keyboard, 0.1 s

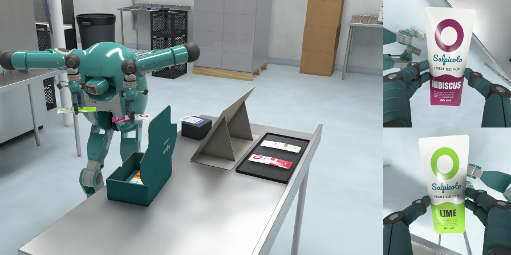R -549 646 1836, -1 100 0, -19 0 98, 56, tips 0 -36 145, 12 37 146, -12 37 147. L -272 648 1733, 0 100 0, 26 0 -96, 56, tips 0 37 145, 12 -36 146, -12 -36 147. Base. Camera 797, 0 37 93, 100 -1 0

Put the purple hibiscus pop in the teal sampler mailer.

R> x15 L> x15 B 23 -15 1.1
